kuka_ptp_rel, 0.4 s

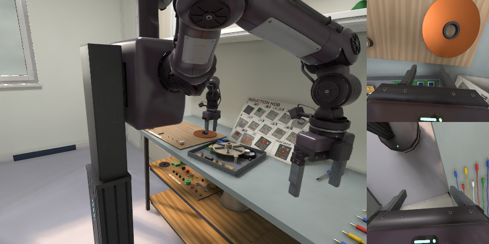R joints 52 134 -63 126 -73 19 -164, 201 -520 213, 0 0 -100, 97 -25 0, 110. L joints 98 32 -121 78 -65 12 51, 557 220 73, 0 0 -100, 100 7 0, 56. Torso joints 759. Base. Camera -275 -693 466, 55 79 -27, 83 -56 2

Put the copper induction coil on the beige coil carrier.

R: PTP_REL {A1 0.02, A2 -0.10, A3 -0.42, A4 0.01, A5 0.30, A6 -0.30, A7 0.01}
L: PTP_REL {A1 -3.00, A2 0.76, A3 -2.45, A4 -15.48, A5 1.04, A6 5.48, A7 -17.58}
SET_torso({t1 2.1})
